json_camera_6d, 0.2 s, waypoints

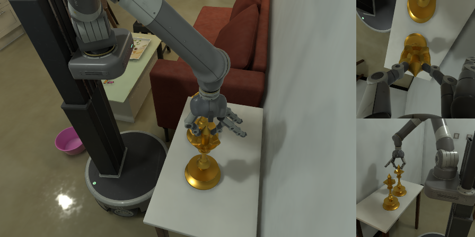R 98 43 828, 4 67 75, 100 -5 0, 31, tips 0 -29 176, 30 121 160, 0 25 178, -30 122 160. Base. Camera 1672, -4 -67 -74
{"arm": {"position": [0.098, 0.043, 0.828], "rotation": [-0.037, -0.745, 0.666, 0.999, -0.054, -0.005], "gripper": 0.031, "thumb": [0.000, -0.029, 0.176], "index": [0.030, 0.121, 0.160], "middle": [0.000, 0.025, 0.178], "ring": [-0.030, 0.122, 0.160]}, "base": [0.000, 0.000, 0.000]}

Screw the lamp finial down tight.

{"arm": {"position": [0.098, 0.044, 0.828], "rotation": [-0.038, -0.745, 0.666, 0.998, -0.055, -0.005], "gripper": 0.013, "thumb": [0.000, -0.011, 0.170], "index": [0.030, 0.118, 0.162], "middle": [0.000, -0.001, 0.168], "ring": [-0.030, 0.119, 0.163]}, "base": [0.000, 0.000, 0.000]}
